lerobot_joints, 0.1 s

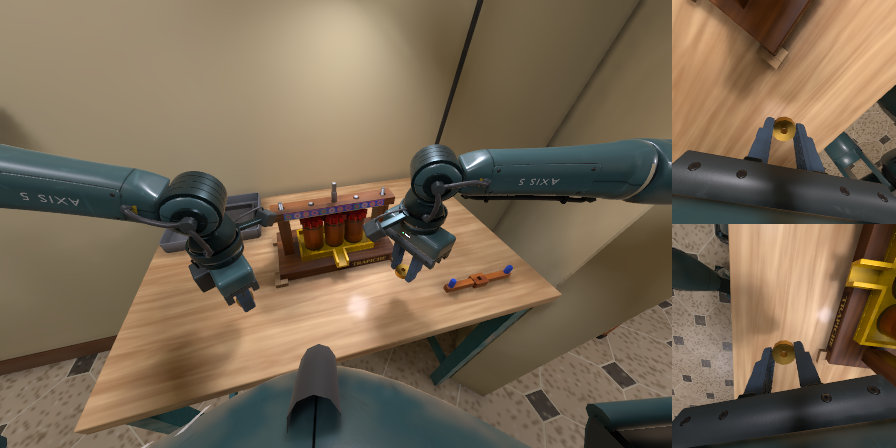R joints 103 46 -103 122 -84 82 -47, 373 -156 79, -1 0 -100, 86 52 -1, 27. L joints 118 41 -121 129 -80 69 25, 337 146 70, 0 0 -100, -82 -58 0, 27. Torso joints 263. Base. Head -4 42. Camera 113 -5 438, 74 -5 -67, -7 -100 0
{"right_j1.pos": 102.9, "right_j2.pos": 45.7, "right_j3.pos": -102.8, "right_j4.pos": 121.5, "right_j5.pos": -83.7, "right_j6.pos": 82.4, "right_j7.pos": -46.8, "right_grip.pos": 24, "left_j1.pos": 118.1, "left_j2.pos": 41.0, "left_j3.pos": -120.6, "left_j4.pos": 128.9, "left_j5.pos": -79.9, "left_j6.pos": 68.6, "left_j7.pos": 25.5, "left_grip.pos": 24, "t1.pos": 263.0, "forward.pos": 0.0, "left.pos": 0.0, "turn_left.pos": 0.0, "pan.pos": -3.8, "tilt.pos": 41.8}

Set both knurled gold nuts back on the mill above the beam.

{"right_j1.pos": 104.7, "right_j2.pos": 42.4, "right_j3.pos": -100.0, "right_j4.pos": 112.9, "right_j5.pos": -80.0, "right_j6.pos": 86.0, "right_j7.pos": -69.0, "right_grip.pos": 17, "left_j1.pos": 121.9, "left_j2.pos": 39.2, "left_j3.pos": -119.6, "left_j4.pos": 125.2, "left_j5.pos": -73.9, "left_j6.pos": 70.0, "left_j7.pos": 45.4, "left_grip.pos": 17, "t1.pos": 264.1, "forward.pos": 0.0, "left.pos": -0.1, "turn_left.pos": 0.0, "pan.pos": -3.8, "tilt.pos": 41.8}
